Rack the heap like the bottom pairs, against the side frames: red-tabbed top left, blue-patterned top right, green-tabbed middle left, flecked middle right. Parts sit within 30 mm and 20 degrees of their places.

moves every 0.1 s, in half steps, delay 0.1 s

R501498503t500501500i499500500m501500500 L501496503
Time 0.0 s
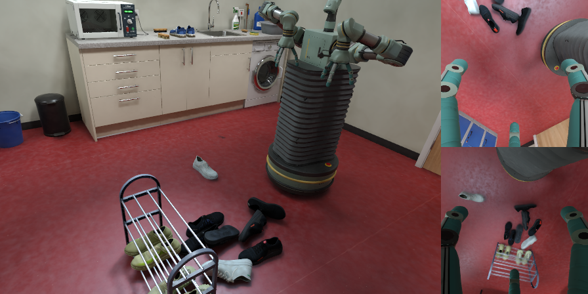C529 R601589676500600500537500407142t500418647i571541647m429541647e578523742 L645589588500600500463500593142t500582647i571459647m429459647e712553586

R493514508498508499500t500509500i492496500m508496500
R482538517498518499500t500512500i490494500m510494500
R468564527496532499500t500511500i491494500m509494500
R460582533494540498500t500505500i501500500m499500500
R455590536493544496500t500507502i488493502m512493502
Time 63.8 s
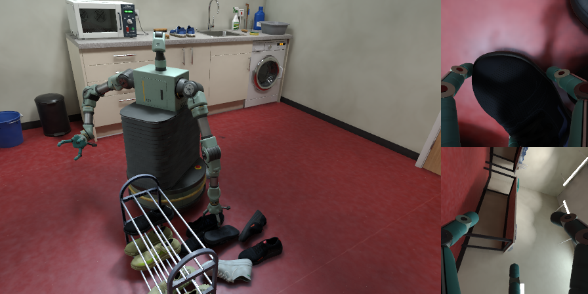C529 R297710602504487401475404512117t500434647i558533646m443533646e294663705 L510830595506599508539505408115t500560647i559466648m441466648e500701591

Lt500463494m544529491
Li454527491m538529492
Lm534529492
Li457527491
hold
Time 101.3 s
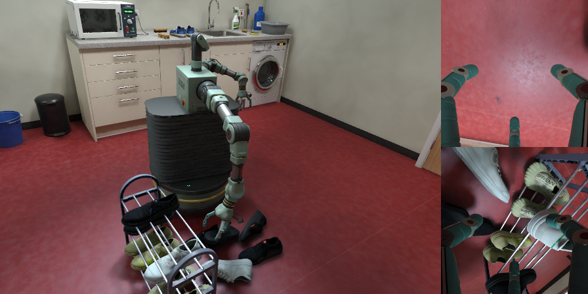C529 R510761504465590475425457449110t500436647i555532647m445531647e528639531 L560710806510599498470501405118t500567647i558466647m442467647e488628802

R561544610497498495500
R554550612497498495500t500492499
R551552614497498495500
R551552615497498495500t500498499
R549552615497498495500
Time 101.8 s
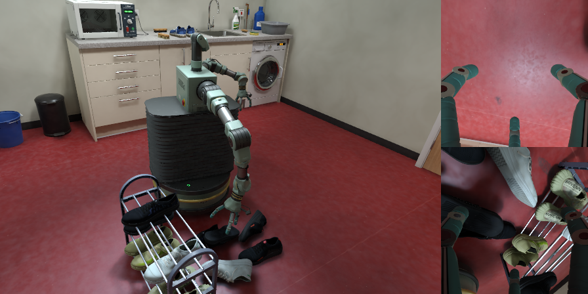C529 R523771528468591473425458449142t500418646i570541647m430541647e530647534 L560710806510599498470501405118t500567647i558466647m442467647e488628802

R551552614497498495500
R551552614496498494500
R551554614
R549554613497496495500e533580566
R548552610497498495500
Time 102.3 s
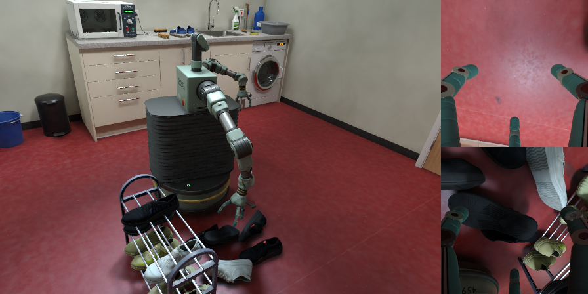C529 R534783552471591470424460449142t500419646i570541647m430541647e534664543 L560710806510599497470501405118t500567647i558466647m442467647e488628802

R547548606497496495500
R542542596497498495500
R535534581
R523522552
hold
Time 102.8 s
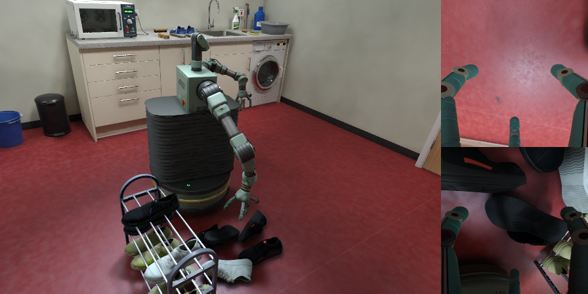C529 R543793572475591468424461449142t500419646i570541647m430541647e541678557 L560710806510599497470501405118t500567647i558466647m442467647e488627802

hold
hold
hold
R490528491
R483558482
R475582475
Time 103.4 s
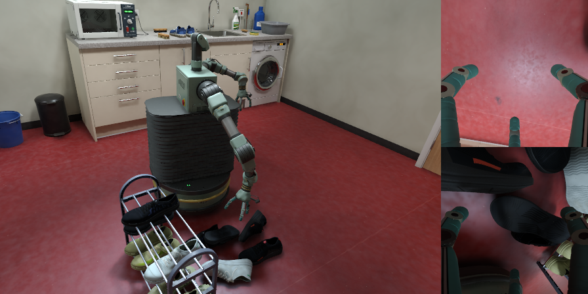C529 R544796574475591468424461449142t500419646i570541647m430541647e541681560 L560710806510599497470501405118t500567647i558466647m442467647e488627802

R474586470
R477578474500500500500
R479570474
R482564479
R482562477500500500500
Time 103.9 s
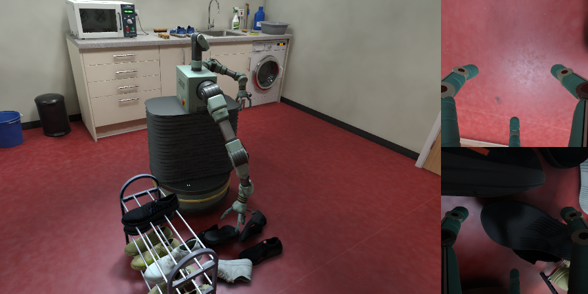C529 R539813568474591468424461449142t500419646i570541647m430541647e535693570 L560710806510599497470501405118t500567647i558466647m442467647e488627802

R483556480
R485548482
R489530488
hold
hold
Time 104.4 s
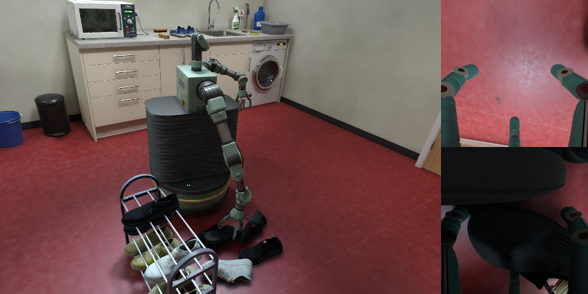C529 R536824564474591469424460449142t500419646i570541647m430541647e529703583 L560710806510599497470501405118t500567647i558466647m442467647e488627802

hold
hold
Rt500509501i493496500m507496500
Rt500513500i490494500m510494500
Ri491494499m509495499
Rt500499500i492495499m508495499
